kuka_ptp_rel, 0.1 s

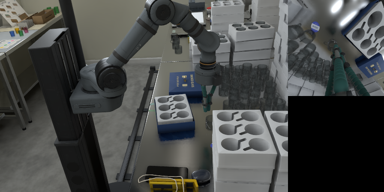R joints 55 -72 38 101 -12 49 92, 513 -18 116, -2 1 -100, -100 -1 2, 2. Torso joints 802. Base. Camera 376 -1042 796, -11 86 -50, 99 6 -11

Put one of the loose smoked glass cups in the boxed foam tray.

PTP_REL {A1 -1.26, A2 3.10, A3 1.17, A4 -2.97, A5 -0.40, A6 2.31, A7 1.31}
GRIP(0.0)
